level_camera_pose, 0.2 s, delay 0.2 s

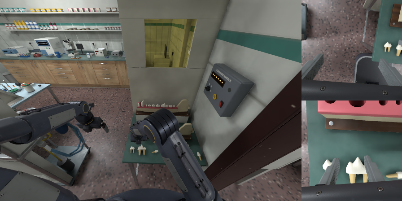R -85 726 408, -2 98 19, 100 0 10, 48. L -327 527 369, 0 98 17, 100 0 -1, 110. Base. Camera 790, 0 62 78, 100 0 0
R479682352498598519600500510048 L418632342500598517600500499110 B500500500

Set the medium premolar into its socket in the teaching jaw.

R465684348500600496600500510048
